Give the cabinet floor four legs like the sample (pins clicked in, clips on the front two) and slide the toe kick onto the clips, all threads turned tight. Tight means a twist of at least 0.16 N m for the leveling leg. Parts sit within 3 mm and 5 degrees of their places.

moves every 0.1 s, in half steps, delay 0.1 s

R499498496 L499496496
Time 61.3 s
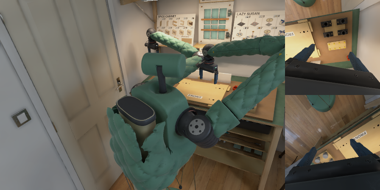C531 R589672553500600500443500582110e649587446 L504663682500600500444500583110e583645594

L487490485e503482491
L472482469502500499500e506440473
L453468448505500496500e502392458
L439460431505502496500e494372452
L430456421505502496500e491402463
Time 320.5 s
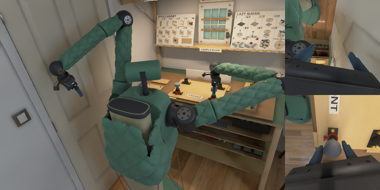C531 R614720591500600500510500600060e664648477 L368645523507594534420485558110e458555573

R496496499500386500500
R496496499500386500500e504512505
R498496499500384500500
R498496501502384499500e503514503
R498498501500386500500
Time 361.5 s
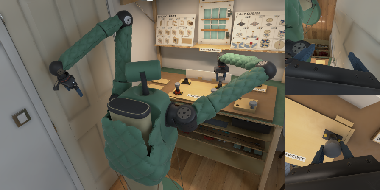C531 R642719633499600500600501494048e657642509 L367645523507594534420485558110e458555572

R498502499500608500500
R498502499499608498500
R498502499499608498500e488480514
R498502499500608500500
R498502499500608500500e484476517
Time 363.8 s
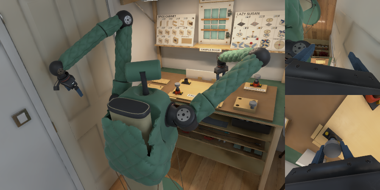C531 R642720633500600501406501465048e647622513 L368645523507594534420485558110e458555572

hold
R496498499500498500500
R496500499500464500500e523546501
R496502499500420500500
R499502498500392500500e541586492
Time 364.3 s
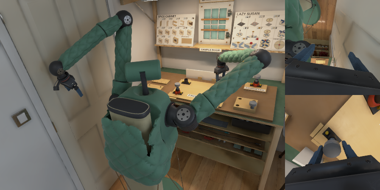C531 R642720633500600501413500450060e648624513 L367645523508594534420485559110e458555572

R498498501500386500500
R499498498500386500500
R496494499499384498500
R496496499499386498500
R496496499500386500500e508528506
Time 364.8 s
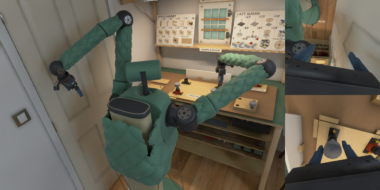C531 R642720633500600500497500400060e655639510 L368645523507594534420485558110e458555572

R498496499500386500500
R498498499500386500500
R498498499500382500500e506526506
R498496501502384499500
R496494501502386499500
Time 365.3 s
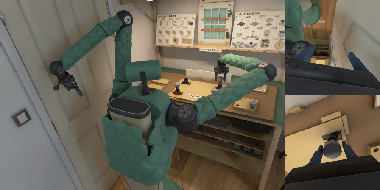C531 R642720633500600500584500446060e658645509 L368645523507594534420485559110e458555572

R496496499500386500500e504524507
R498496499499384498500
R498496499499386498500e502520508
R498496499500382500500
R498496499500384500500e504520505
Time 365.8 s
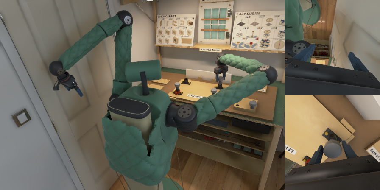C531 R642720633500600500590500544060e659650509 L368645523507594534420485558110e458555572

R498498499500386500500
R496496501500386500500e501516510
R496496501500386500500
R498496499499384498500
R498498499499386498500e501518510
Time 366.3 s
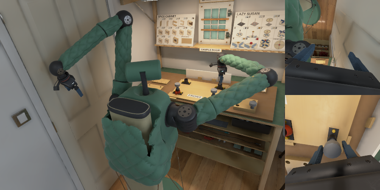C531 R642720633500600500509500600060e660654508 L367645523507594534420485558110e458555572

R498496499500384500500
R498494499500384500500e500514508
R498496499500386500500
R496496499500384500500
R498498499500386500500e500514508
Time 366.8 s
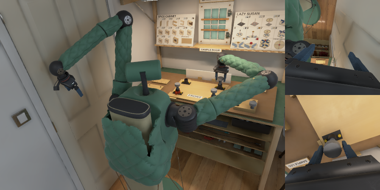C531 R642720633500600500419500559060e661657508 L368645523507594534420485558110e458555572

R498496499499422498500
R498496499499464498500
hold
hold
R498496501500502500460
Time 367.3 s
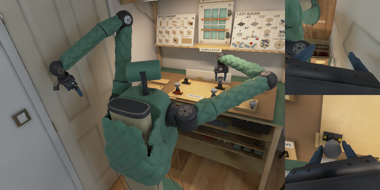C531 R642720633500600500401500517060e661659508 L367645523507594534420485558110e458555572

R498498501500502500460
R498498499500500500460
R496498499500500500490
R498498499500502500490
R498500499500512500490
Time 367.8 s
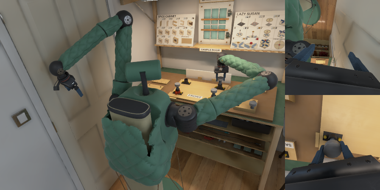C531 R642720633500600500402500517049e661659508 L368645523507594534420485558110e458555572

R498502499500528500500
R496504499500560500500
R498504499500590500500e497496509
R498504499500606500500
R498504499500612500500
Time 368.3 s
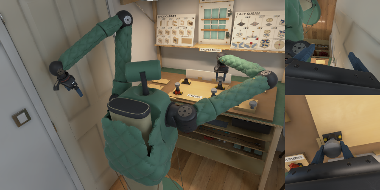C531 R642720633500600500421500561049e661658508 L367645523507594534420485558110e458555572

R498504499500614500500e496492507
R498504499500614500500
R496504499500614500500
R496504499500612500500e496492507
R496504499500612500500
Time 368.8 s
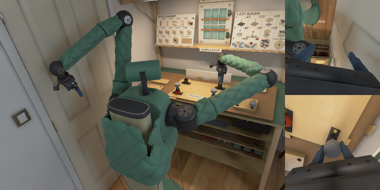C531 R642720633500600500509500600049e660655509 L368645523507594534420485558110e458555573

R496504499500612500500e495490506
R496504499500612500500
R496504499500612500500e494488508
R496504499500614500500
R496504499500614500500
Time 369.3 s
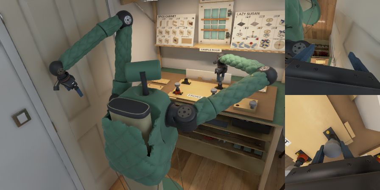C531 R642720633500600500593500537049e659650509 L368645523507594534420485558110e458555573

R496504499502612499500e495490510
R498504499500612500500
R498504499500610500500e493486511
R498504499500614500500
R496504499500612500500
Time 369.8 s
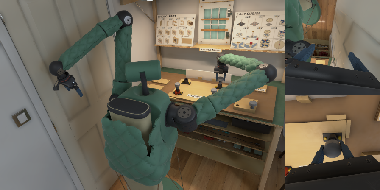C531 R642720633500600500582500443049e658646509 L367645523507594534420485558110e458555573

R498504499500614500500e492484509
R498504499500614500500
R498504499500612500500
R496504499500614500500e491484511
R496504499500614500500
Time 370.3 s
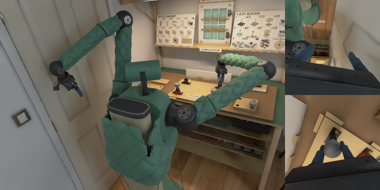C531 R642720633500600500507500400049e657642510 L367645523507594534420485558110e458555573

R498504499500614500500
R498504499500612500500e488480514
R498504499500614500500
R498504499500608500500
R498504499500578500500
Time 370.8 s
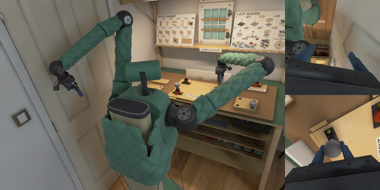C531 R642720633500600500415500447049e653634511 L367645523507594534420485558110e459555573

R498504499500536500500
hold
hold
R498496499
hold
hold
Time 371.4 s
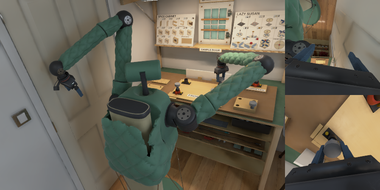C531 R642720633500600500408500461049e653633511 L368645523507594534420485558110e459555573

hold
hold
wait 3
R498496499500500500511
hold
hold
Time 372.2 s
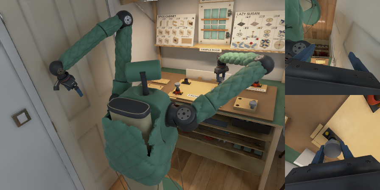C531 R642720633500600500408500461049e653633511 L368645523507594534420485558110e458555572

hold
R496496499500496500500
R496500499500460500500
R496504499500416500500
R498504501500392500500
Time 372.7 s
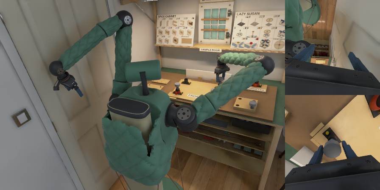C531 R642721633500600500416500445060e653634511 L367645523507594534420485558110e458555572

R498500499500384500500e510532505
R498496499501386498500
R496496499501386498500
R498496499500384500500e506526506
R498496499500384500500
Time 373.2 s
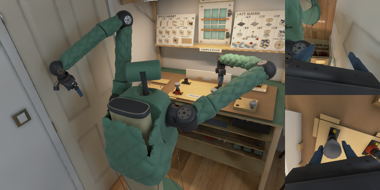C531 R642721633500600500504500400060e656641509 L367645523507594534420485558110e458555572

R498496501500386500500
R496496501500386500500e506524506
R498496499500384500500
R498496499502384499500
R498496499501384498500e504524507
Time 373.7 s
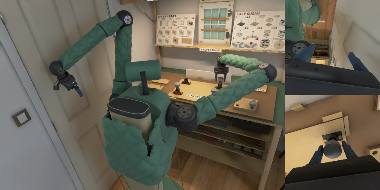C531 R642721633500600501592501460060e659648509 L368645523507594534420485559110e458555572

R498498499499384498500
R496494499500384500500e501516510
R498496499500384500500
R498496499500384500500
R496498499499386498500e502520512
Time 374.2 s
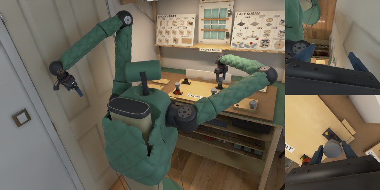C531 R642721633500600501587500550060e660651508 L368645523507594534420485559110e458555572

R498496501500384500500
R496494501500386500500
R498498499500384500500e502516506
R498496499500384500500
R498496499500386500500
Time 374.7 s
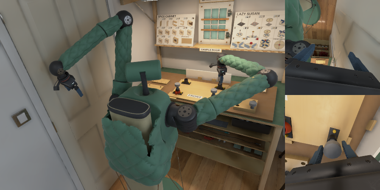C531 R642721633500600500501500600060e661655508 L368645523507594534420485559110e458555572

R498496499499386498500e502518506
R498496499501384498500
R498496499500384500500e500514508
R498498499500386500500
R496496501500392500500
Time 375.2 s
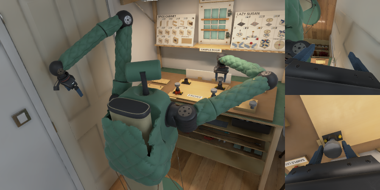C531 R642721633500600500415500553060e661659508 L368645523507594534420485558110e458555572

R498496499499428498500
R498496499499468498500
hold
R496496499500500500500
hold
R496496501
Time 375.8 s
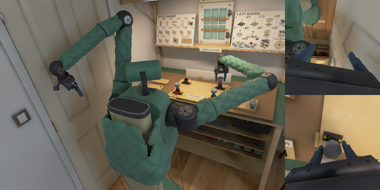C531 R642720633500600500401500513060e662661508 L368645523507594534420485558110e458555572

R498496501500500500460
R498496501500500500460e497498509
R498496501500500500460e497498509
R496496499500500500490e497502511
R496496499500502500490e499504509
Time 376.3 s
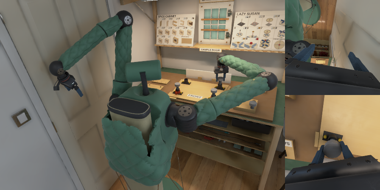C531 R642721633500600500401500513048e661660508 L368645523507594534420485558110e458555572

R498500499500514500490e498502507
R498502499500532500500
R498502499500564500500
R498502499500592500500
R498502499500610500500e497494509
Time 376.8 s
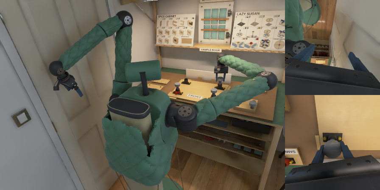C531 R642721633500600500414500552048e661659508 L367645523507594534420485558110e458555572

R498502499500614500500
R498502499500614500500e496490507
R498502499500614500500
R498502499500614500500
R498502499500612500500e496492507
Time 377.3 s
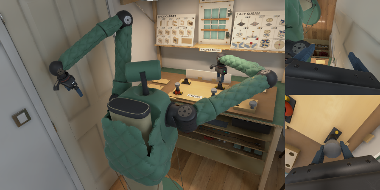C531 R642721633500600500497500600048e661656509 L367645523507594534420485558110e458555572

R498502499500612500500
R498502499500612500500e495490510
R498502499500614500500
R498502499500614500500e495490506
R498502499502612499500
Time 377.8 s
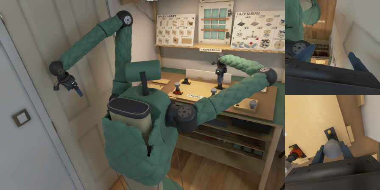C531 R642721633500600500577500564048e660653509 L367645523507594534420485558110e458555572

R498502501502612499500e494488508
R498502501500614500500
R498502501500614500500
R498502501502612499500e494486508
R498502499502614499500
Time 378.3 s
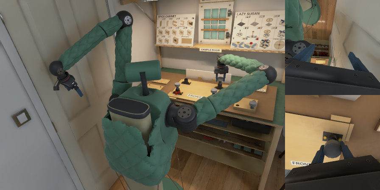C531 R642721633500600500596500471048e659649509 L367645523507594534420485558110e459555573

R498502499502614499500
R498502501502612499500e493486511
R498502501500614500500
R498502501500612500500
R498502499502612499500e492484509
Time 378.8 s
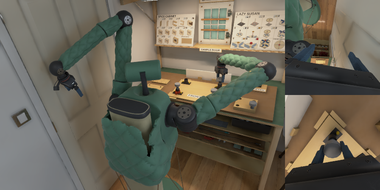C531 R642721633500600500527500404048e657644510 L368645523507594534420485558110e458555573

R498502499502614499500
R498502501500612500500
R498502501500614500500e488480514
R498502499500612500500
R498502499502608499500
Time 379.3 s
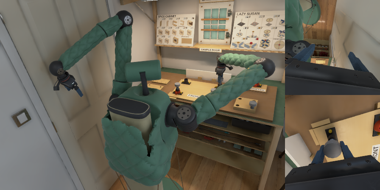C531 R642721633500600500433500426048e655638511 L368645523507594534420485558110e458555573

R498502499500572500500
R498502499500530500500
hold
hold
R498496499
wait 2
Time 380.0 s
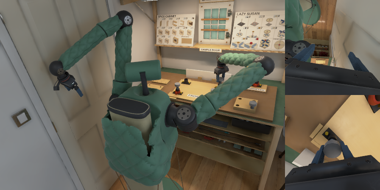C531 R642721633500600500408500460048e654635511 L368645523507594534420485558110e458555572

hold
R496496499500500500512
hold
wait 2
R498496499500498500500
R498498501500468500500
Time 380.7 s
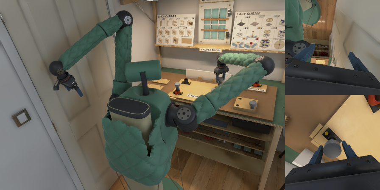C531 R642721633500600500408500460060e653635511 L368645523507594534420485559110e458555572

R498502501500424500500
R498502499499394498500
R498498499501386498500e509528503
R498498499502386499500
R498496499500386500500
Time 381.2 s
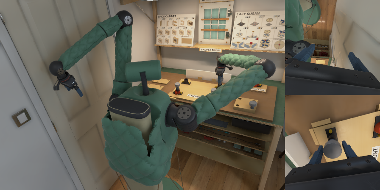C531 R642722633500600500452500412060e656640510 L368645523507594534420485559110e458555572

R498496499500384500500e506526506
R498496501500386500500
R498496499499386498500
R498498499499384498500e504524507
R498496499500384500500
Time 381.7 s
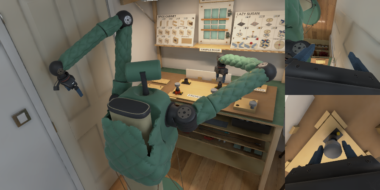C531 R642722633500600500559500419060e658647509 L368645523507594534420485558110e458555572

R498494499500386500500
R498496499500388500500e504520507
R496496499502386499500
R496496501502382499500
R498498499500386500500e502522508
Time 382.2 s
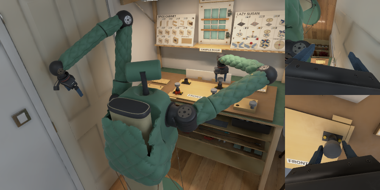C531 R642721633500600500600500499060e659650509 L368645523507594534420485559110e458555572

R498496501499386498500
R498494499499384498500
R496496499500386500500e502518508
R498498499500384500500
R498496499500386500500
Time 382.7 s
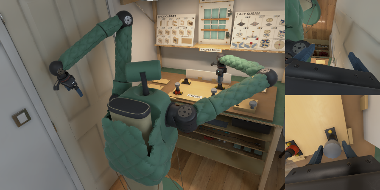C531 R642721633500600500552500585060e660655508 L368645523507594534420485559110e458555572

R498496499499386498500e500516508
R498496499499384498500
R496496501500384500500e500510506
R498496499500386500500
R498496499500386500500
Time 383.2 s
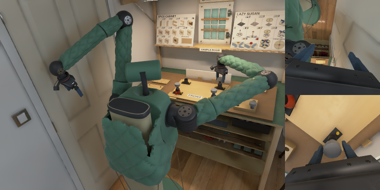C531 R642721633500600501445499583060e661658508 L368645523507594534420485558110e458555572

R498496499499386498500
R498496501499388498500e499512511
R498496499500416500500
R496496499500462500500
hold
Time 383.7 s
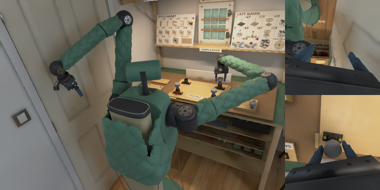C531 R642721633500600500401500515060e662660508 L368645523507594534420485558110e458555572

hold
R498496501500502500460
R498496501500502500460
R498496499500500500460
R498496499500500500490
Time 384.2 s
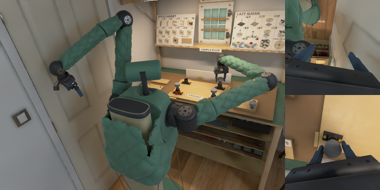C531 R642721633500600500401500511049e662661508 L368645523507594534420485558110e458555572

R498496499500500500490
R496498499500512500490
R496500499500528500500
R496502499500556500500
R498502499500586500500e496492507
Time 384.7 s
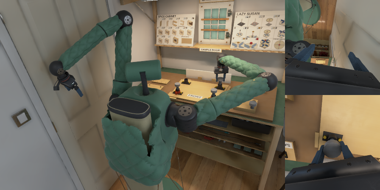C531 R642721633500600501403500524048e662661508 L368645523507594534420485558110e458555572

R498502499500606500500
R496502499500612500500
R496502499501612502500e497496509
R498502499501614502500
R498502499501612502500
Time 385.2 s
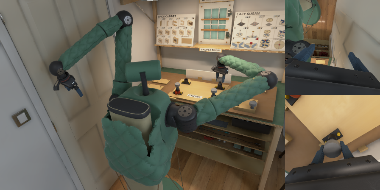C531 R642721633500600500462500593048e661657509 L368645523507594534420485559110e458555572

R496502499500614500500e496494507
R496502499500614500500
R496502499501612502500e496490507
R496502499502612501500
R496502501502614499500
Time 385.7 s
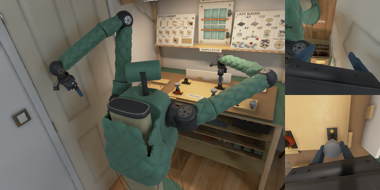C531 R642721633500600500549500587048e660655509 L368645523507594534420485558110e458555573

R496502501500614500500e495492506
R498502501501612502500
R496502501502612499500e494488508
R498502501502614499500
R498502501502614499500
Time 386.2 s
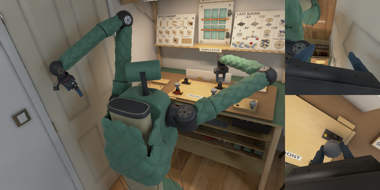C531 R642722633500600500600500505048e659651509 L367645523507594534420485558110e458555573

R498502501502612499500e494486508
R498502501502614499500
R498502501502614499500
R498502501502614499500e492484509
R498502501500612500500
